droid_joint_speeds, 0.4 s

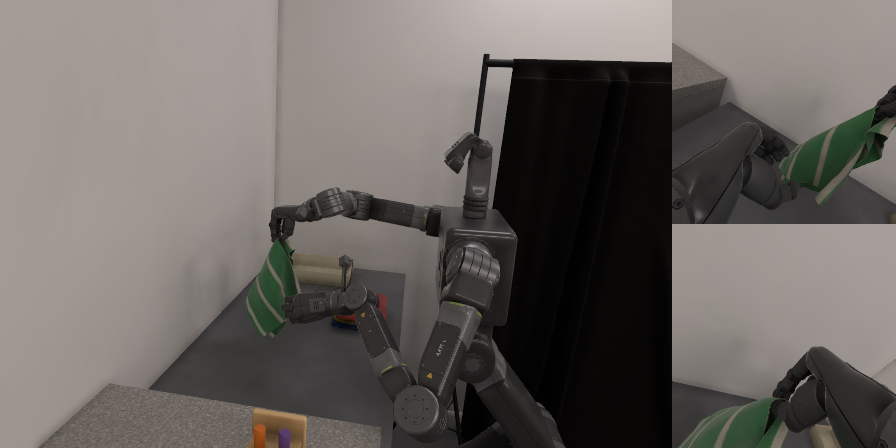R joints 95 9 -78 94 30 -110 86, 557 -8 356, 41 -15 -90, 85 -31 43, 0, tips 15 27 123, 20 40 122, 6 41 122, -12 47 122, -28 49 110. L joints 19 40 -32 136 10 -61 116, 449 99 217, 45 -80 -40, -86 -51 5, 36, tips 15 -21 124, 21 -72 125, 4 -72 125, -12 -73 122, -28 -75 109. Torso joints 315. Base. Camera 178 1270 760, 15 -96 -26, -98 -17 6

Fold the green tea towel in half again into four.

[0.00, 0.00, 0.00, 0.00, 0.00, 0.00, 0.00, 1.00, 0.000, 0.000, 0.000, 0.000, 0.000, 0.000, 0.000, 0.000, 0.000, 0.000, 0.000, 0.000, 0.000, 0.000, 0.000, -0.11, -0.47, -0.12, 0.02, -0.50, -0.24, 0.32, 0.62, 0.000, 0.000, 0.000, 0.000, 0.000, 0.000, 0.000, 0.000, 0.000, 0.000, 0.000, 0.000, 0.000, 0.000, 0.000, 0.000, 0.000, 0.000, 0.000]
